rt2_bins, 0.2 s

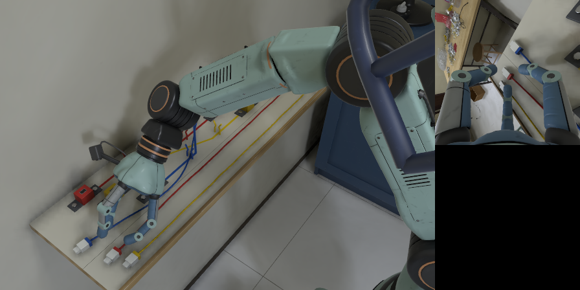R 479 264 43, 5 73 -68, -4 -68 -73, 43, tips 0 -29 146, 26 15 147, -26 15 147. Base. Camera 65 558 728, 39 -60 -70, -84 -55 0

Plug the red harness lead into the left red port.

0 126 128 126 126 128 128 190 128 132 129 124 126 128 131 125 128 128 128 128
